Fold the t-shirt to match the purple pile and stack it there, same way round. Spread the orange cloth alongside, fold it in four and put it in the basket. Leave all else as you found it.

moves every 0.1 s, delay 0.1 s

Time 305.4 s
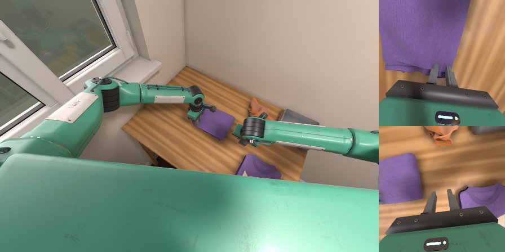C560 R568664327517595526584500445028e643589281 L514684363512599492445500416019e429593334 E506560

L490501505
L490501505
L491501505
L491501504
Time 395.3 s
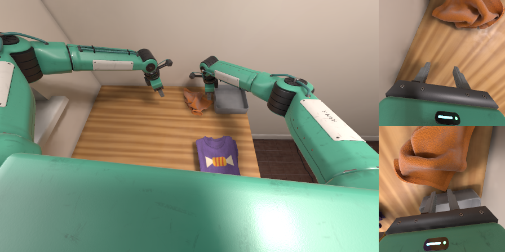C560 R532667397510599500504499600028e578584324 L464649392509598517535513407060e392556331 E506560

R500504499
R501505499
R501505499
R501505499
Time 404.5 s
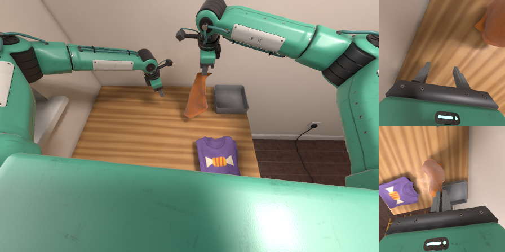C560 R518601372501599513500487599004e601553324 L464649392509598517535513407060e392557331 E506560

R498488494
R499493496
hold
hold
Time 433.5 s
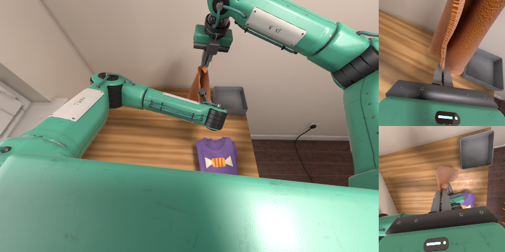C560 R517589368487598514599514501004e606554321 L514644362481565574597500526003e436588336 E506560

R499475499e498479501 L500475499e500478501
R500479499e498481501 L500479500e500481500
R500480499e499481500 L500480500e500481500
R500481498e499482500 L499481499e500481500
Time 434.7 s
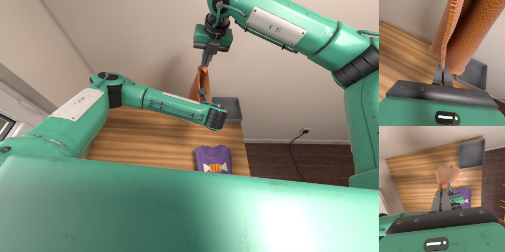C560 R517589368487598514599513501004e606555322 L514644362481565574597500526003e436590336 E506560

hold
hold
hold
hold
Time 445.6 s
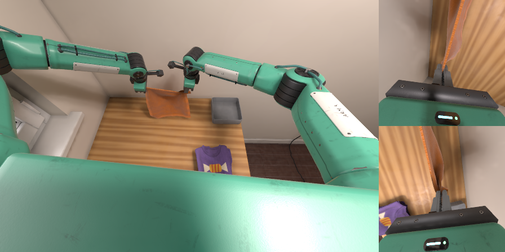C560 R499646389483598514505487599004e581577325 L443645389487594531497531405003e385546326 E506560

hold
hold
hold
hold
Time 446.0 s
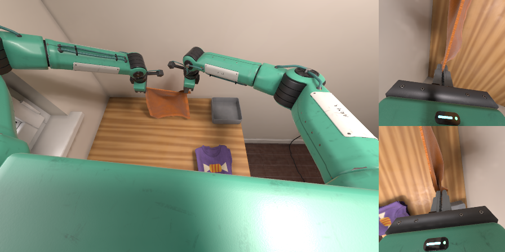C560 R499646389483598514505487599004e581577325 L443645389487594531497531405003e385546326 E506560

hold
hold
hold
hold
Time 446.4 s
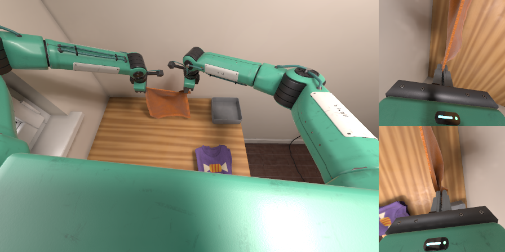C560 R499646389483598514505487599004e581577325 L443645389487594531497531405003e385546326 E506560

hold
hold
R501502493500501501500 L500501492
R500505487 L500503486501500500500e500500500
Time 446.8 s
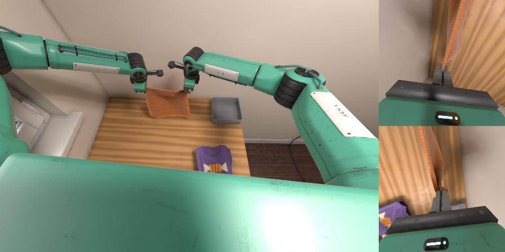C560 R499646388483598514506487599004e582578325 L443645388487594531497531405003e384547325 E506560

R500506484500501500500 L500504484
R500506484 L500504484
R500507484500501500500 L499506484501500501500
R500507485500502500500 L499506485e494512496
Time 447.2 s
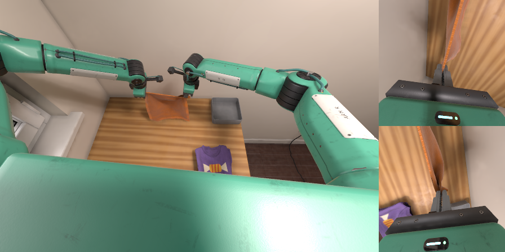C560 R498650382483598514507487599004e585580324 L443648382486594532497532405003e382547324 E506560

R500507486500502500500 L499506485501500500500e491516494
R500508486499502500500 L499507485e493512494
R499507486 L500506485502501500500
R499508485500502499500 L500507485
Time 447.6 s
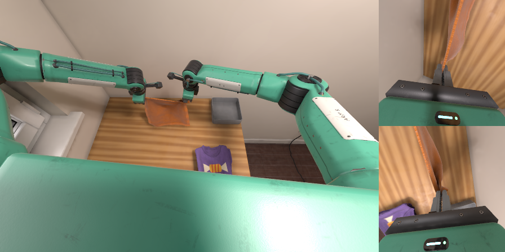C560 R498654376483598514510488599004e586582323 L442651376486593534497534406003e379552322 E506560

R500508486500502499500 L500507485501500500500
R500509486500502500500 L500508486501500500500
R500509487500503500500 L499508486
R500509487499503500500 L499508486501500500500
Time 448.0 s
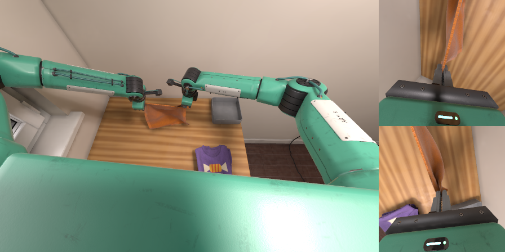C560 R497658371485598514514488598004e587584322 L442655370486593535497535406003e377554320 E506560

R499509487499503500500 L499509486502500500500
R500510487499504500500 L500510486
R500510486499504500500 L500510486502501499500
R500510487500504500500 L500510487
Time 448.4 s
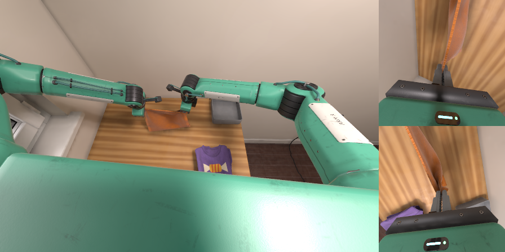C560 R496662366486598513519490598004e587587321 L441659365487592537497537407003e375558319 E506560

R499510488500504500500 L499511487502500499500
R499510487499505500500 L499511487
R499511487499505500500 L500511486502500500500
R500511487499505500500 L500511486502501500500
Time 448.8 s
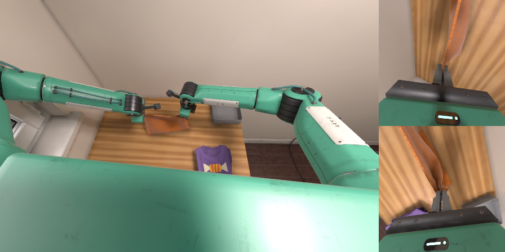C560 R496667361487598514526490596004e587591320 L440665360488591539497539408003e374562317 E506560

R500511487499505500500 L500511487502501499500
R500511487499505500500 L500511487e494515492
R499511487499505500500 L499511487502500500500e495517492
R499511488499505500500 L499512487502500500500
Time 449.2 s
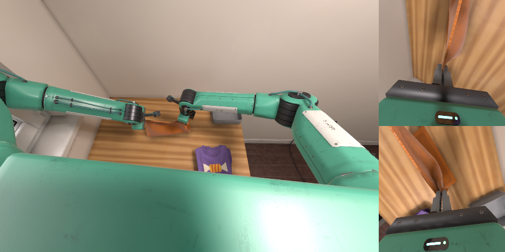C560 R495672356488598513533492594004e586594318 L440670355489590541497541409003e372568314 E506560

R499511487499504499500 L500511487502501499500
R500511487499504499500 L500511486502501499500
R500511487500505500500 L500512486502500500500
R499511487500505500500 L499512486502500500500
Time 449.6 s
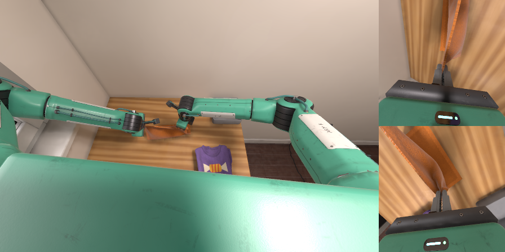C560 R495678351490599513539492592004e586598317 L439675349490589544497544410003e371572312 E506560

R499511486499505500500 L500511486502500500500
R500511488499505500500 L500510487502500500500
R500507492 L500507492502500500500
hold
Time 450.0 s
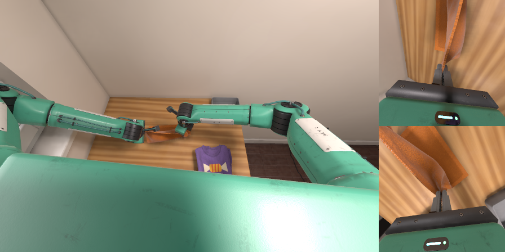C560 R494682347490599512544493590004e585601315 L439680345490588546497546411003e371576311 E506560

hold
hold
hold
hold
R501501493499502499500 L500501492501501499500
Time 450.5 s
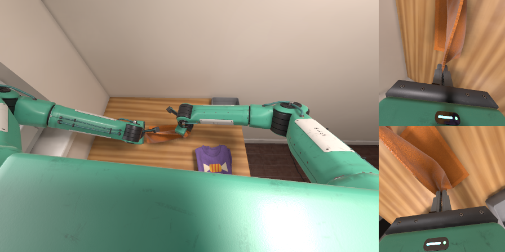C560 R494682347490599512544493590004e585601315 L439680345490588546497546411003e371576311 E506560

R500504487499503499500 L500504486
R500506483499504499500 L500505483502500500500
R500506484499504500500 L500505483502500500500e501506498
R500506484499504500500 L500506484502500500500
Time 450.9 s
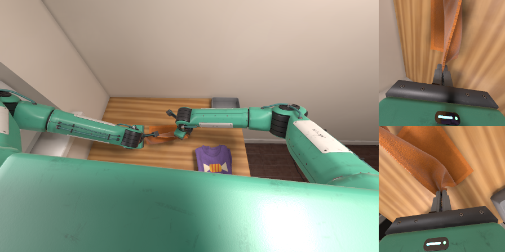C560 R494685341492599511548494587004e585604314 L439682339491587548497548412003e370579309 E506560

R500506485499504500500 L500507484
R500506485499504500500 L499507484502500499500
R500506485499503499500 L499507484e496511490
R500507485499503499500 L499507484502500500500e495515487
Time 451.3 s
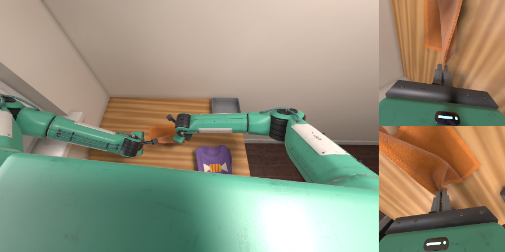C560 R493688335494599510553495585003e584607312 L438686333492586550498550413003e369583305 E506560

R499507485499504500500 L500507484502501500500
R500507485499504500500 L500507484502501500500
R500507485499503499500 L500507484502500500500
R500507485499503499500 L500508484502500500500
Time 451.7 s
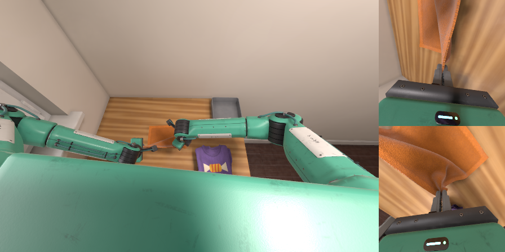C560 R493691329495600509557496582003e583610310 L437689326492585552497552415003e368587302 E506560

R499508485499504500500 L500509485502500500500
R499509485499504500500 L499509484502500500500
R500509485499503499500 L500509484502500500500
R500509485499503499500 L500509485502500500500
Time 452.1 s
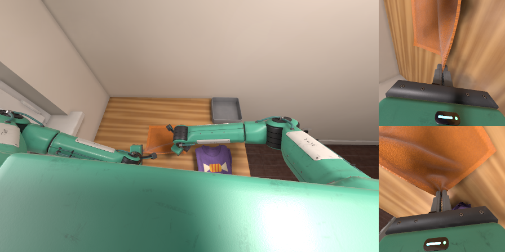C560 R492695323496600507561497579003e582613308 L437694320492583555497555416003e368592299 E506560

R499510484499503499500 L500510485502500500500
R499509485499503500500 L499510485503500500500
R499509486499503500500 L499510485e505510498
R500509486499503499500 L500510485502500500500
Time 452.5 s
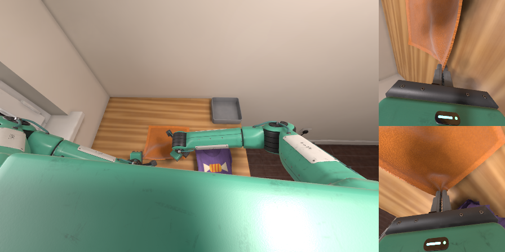C560 R492700317497600506564497577003e581617305 L436698314492582557498557418003e370597298 E506560

R500509486499503499500 L500510486502501501500
R500508487 L500509486502500501500e501512490
R500508487500502499500 L500508486502500500500e498512485
R500508488499502499500 L500508486502500500500e499511487
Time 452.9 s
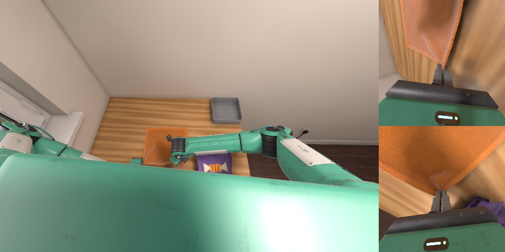C560 R491704312499600505566497575003e580620302 L436703308492580559497559419003e370602293 E506560

R500508488499502500500 L500508488502500500500
R501507488499502500500 L500508489502500500500
R501506490499502499500 L501507489502500500500
R501503494 L501504493
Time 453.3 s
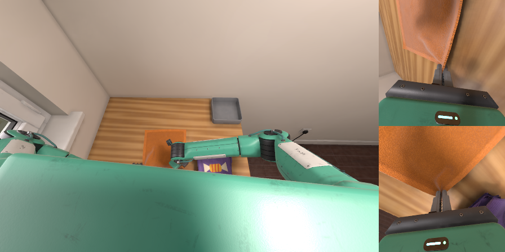C560 R491707307500600503568498573004e579622300 L436707304492579561497561421003e371606291 E506560

R501501497
hold
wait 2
L501499499
R500499499501500500510 L501499499500500500510
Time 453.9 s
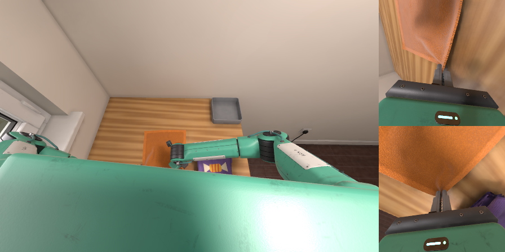C560 R491708307500600503568498573004e578623300 L436707303492578561497561421003e371606290 E506560

hold
R501499499500500500516 L501498499500500500513
L501497499
R501499499500500500510 L500497498
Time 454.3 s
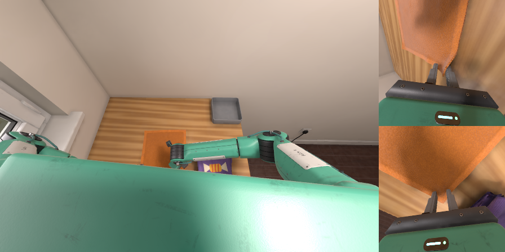C560 R491708307501600503568497573024e578623300 L436707303492579561497561421022e371606290 E506560

L500497496
R500499499500500501506 L501498494
R500498499 L501499492
R501496499 L501499490501500500503
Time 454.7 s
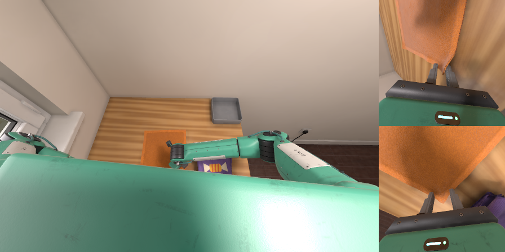C560 R491708307500600503568498573040e579623300 L436706301492579561497561421022e371606290 E506560

R501494499 L501498488
R501491500 L501496487
R501487501 L501494489
R501482502500500500496 L500489491500500500505e497496501
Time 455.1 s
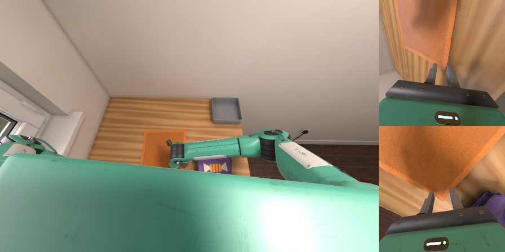C560 R491704307500600503568498573040e580621301 L436705297492578562497562422025e370607288 E506560

R501478503 L500483494
R501478505500500500496e501489510 L501479498
R500478506 L501477502
R500483506 L501482503
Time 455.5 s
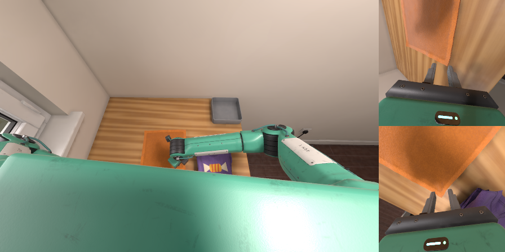C560 R491695310500600503568498573032e581617305 L436697296492578562497562421030e368603288 E506560

R501492502 L500491501
R501498500
hold
hold
R500498502500498500500 L501497503498500500500
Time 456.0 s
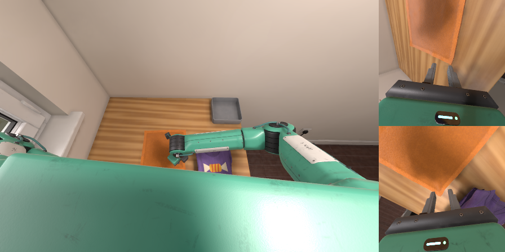C560 R491693310500600503568498573032e581616306 L436695296492578562497562421030e367602288 E506560

R500496506500496500500 L501495508496500500500
R501495509500495500500 L501494512496500500500
R501495510500494500500 L501493513495500499500
R500495513500493500500 L501493516494500499500
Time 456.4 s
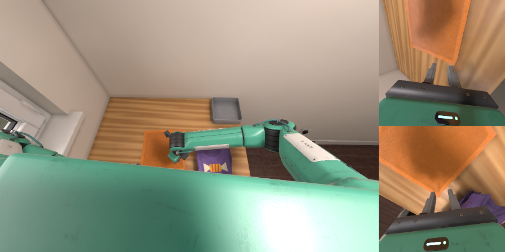C560 R491691314500600503563498578032e581614308 L436693301493582556498556417030e365598289 E506560

R500495515500493500500 L500493520494500499500
R501496517500492500500 L500494523494499499500e498483512
R501496520500492499500 L501494525493499499500
R501496522500491500500 L502495529492500499500
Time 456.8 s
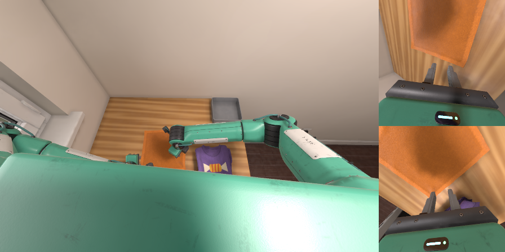C560 R491690322500600503553498585032e580610311 L436690311494587548499548412030e364591294 E506560

R501497524500491500500 L501496532492500499500
R501498526500490500500 L500497534492500499500
R500499527499490500500 L500498535492499499500
R500501528500490500500 L501500536492499499500e508487519
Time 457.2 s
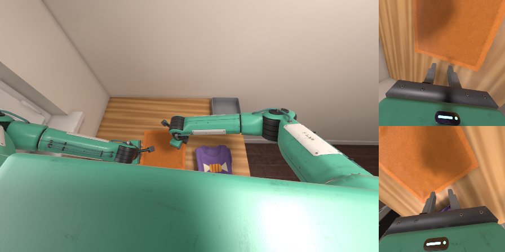C560 R491689333500600502540499591032e577606314 L436689326495593537500537407030e364584299 E506560

R501502527500490500500 L501502535491500499500e511488521
R501504526500490500500 L501503534491500499500e512490520
R500504526500490500500 L501504532492499499500e513492519
R500506523500490500500 L501505530492499499500
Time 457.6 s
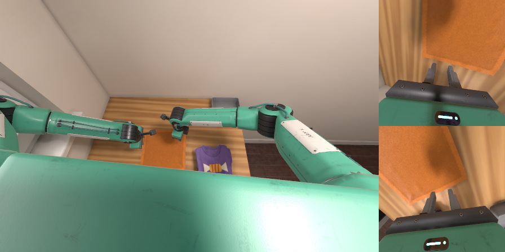C560 R491691345500600501526499597032e573604316 L436691340497597524501524403030e369580307 E506560

R501507521500490500500 L501506527492500499500
R501509518500491500500 L501508523493500499500
R501509516500492500500 L501509520493500499500
R501510513500492500500 L501510516493500499500
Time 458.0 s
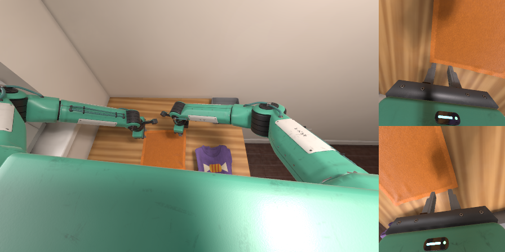C560 R491695354500600500512500599032e568603316 L436695351499599513502513401030e375579313 E506560

R501510511500492500500 L501510513494499499500
R500510508500493500500 L501510509495499500500
R501509506501494500500 L500510506495500500500
R501509503501495500500 L501509503495500499500
